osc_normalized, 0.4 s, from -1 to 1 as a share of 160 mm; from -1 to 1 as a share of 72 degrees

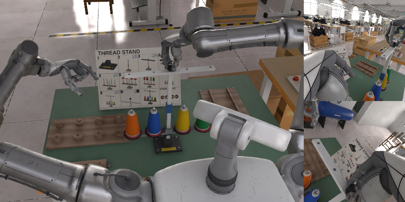R 553 34 422, 0 0 -100, 88 48 0, 10, tips 16 37 134, 26 64 136, 6 63 135, -11 46 60. L 557 337 367, -33 -63 -70, -81 57 -14, 47, tips 12 -8 134, 16 -94 136, 7 -47 80, -11 -43 72. Base. Camera -358 210 1028, 76 -9 -64, -12 -99 -1

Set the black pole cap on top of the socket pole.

[-0.003, 0.004, -0.070, -0.001, 0.002, 0.000, 1.00, 0.003, 0.020, -0.010, -0.008, -0.016, -0.009, 0.000, -0.008, -0.003, 0.000, 0.000, 0.000, -0.003, 0.001, 0.001, 0.000, 0.000, 0.000, 0.10, 0.000, 0.000, 0.000, 0.000, 0.000, 0.000, 0.000, 0.000, 0.000, 0.000, 0.000, 0.000, 0.000, 0.000, 0.000]
